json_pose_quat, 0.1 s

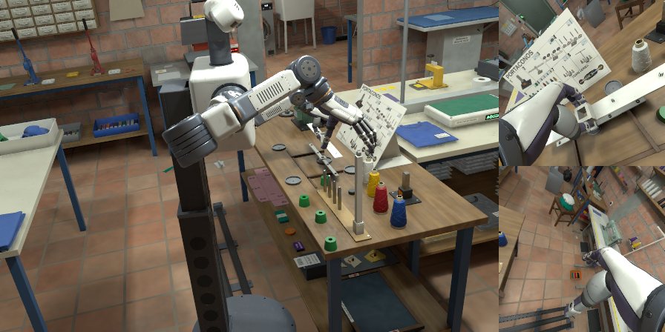R 359 -419 476, 0 -1 -100, 96 -29 0, 96, tips 15 -12 123, 21 106 124, 4 106 125, -13 107 122, -28 104 102. L 442 401 160, 1 0 -100, -98 -18 0, 30, tips 14 -24 124, 24 -69 125, 6 -70 125, -10 -43 56, -22 -42 51. Base. Camera 109 -1504 976, 0 90 -44, 99 -4 -10
{"right": {"position": [0.359, -0.419, 0.476], "rotation": [0.002, 0.804, 0.595, -0.003], "gripper": 0.096, "thumb": [0.015, -0.012, 0.123], "index": [0.021, 0.106, 0.124], "middle": [0.004, 0.106, 0.125], "ring": [-0.013, 0.107, 0.122], "little": [-0.028, 0.104, 0.102]}, "left": {"position": [0.442, 0.401, 0.160], "rotation": [0.000, 0.767, -0.641, 0.004], "gripper": 0.030, "thumb": [0.014, -0.024, 0.124], "index": [0.024, -0.069, 0.125], "middle": [0.006, -0.070, 0.125], "ring": [-0.010, -0.043, 0.056], "little": [-0.022, -0.042, 0.051]}, "base": [0.000, 0.000, 0.000]}

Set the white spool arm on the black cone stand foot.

{"right": {"position": [0.359, -0.420, 0.475], "rotation": [0.002, 0.804, 0.595, -0.002]}, "left": {"position": [0.477, 0.353, 0.171], "rotation": [0.003, 0.767, -0.642, 0.006], "gripper": 0.016, "thumb": [0.018, -0.053, 0.114], "index": [0.022, -0.052, 0.121], "middle": [0.005, -0.057, 0.120]}}
